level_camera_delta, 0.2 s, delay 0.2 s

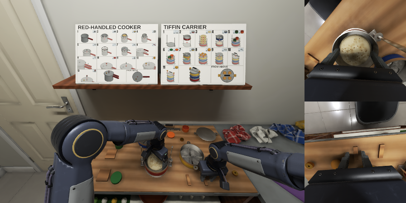R 273 615 273, -1 100 0, -100 -1 1, 36. L 23 592 359, 0 100 0, -70 0 72, 101. Base. Head 0 31. Camera 653, 0 51 86, 100 0 0

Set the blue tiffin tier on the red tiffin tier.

R500500500500500500500 L500499501500500500509 B500500500 E499501
